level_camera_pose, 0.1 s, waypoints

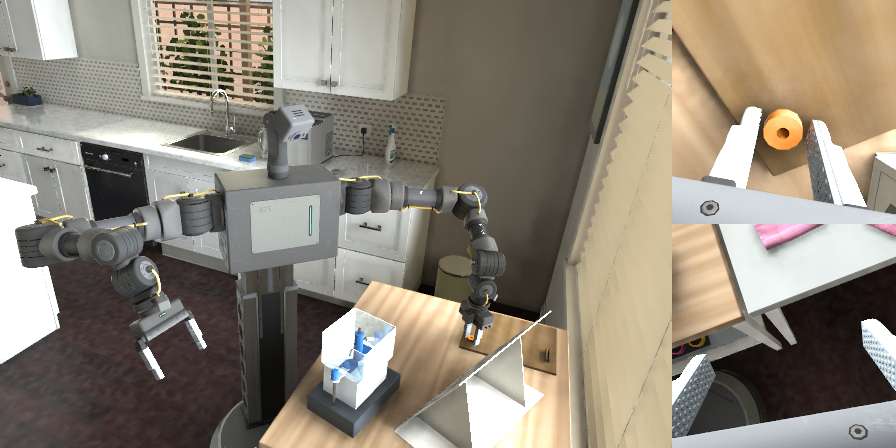R -320 733 834, 49 82 -31, -53 0 -85, 110. L 494 992 1273, 0 100 0, 45 0 -89, 35. Base. Camera 1016, 2 42 91, 100 -4 0
R420683458549582469447500415110 L623748568500600500545500411035 B500500500

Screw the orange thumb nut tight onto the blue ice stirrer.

R420683459 L623748568500600500546500411035
